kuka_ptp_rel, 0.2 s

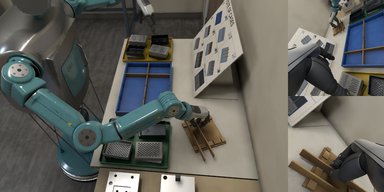R joints 66 27 -47 70 45 -61 12, 684 -199 36, 7 2 -100, 95 30 8, 0, tips 15 37 125, 21 50 125, 4 53 125. L joints 59 57 -23 121 85 -90 0, 450 243 191, 0 0 -100, -64 76 0, 72, tips 15 12 123, 16 -105 124, 6 -44 74. Torso joints 268. Base. Camera 593 -716 826, -13 63 -76, 99 11 -8

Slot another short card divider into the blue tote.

R: PTP_REL {A1 2.82, A2 1.31, A3 -1.26, A4 2.11, A5 1.98, A6 -2.47, A7 1.33}
R: GRIP(0.3)
L: PTP_REL {A1 0.33, A2 -0.04, A3 0.05, A4 0.02, A5 0.15, A6 -0.23, A7 0.15}
L: GRIP(71.8)
SET_torso({t1 -1.5})
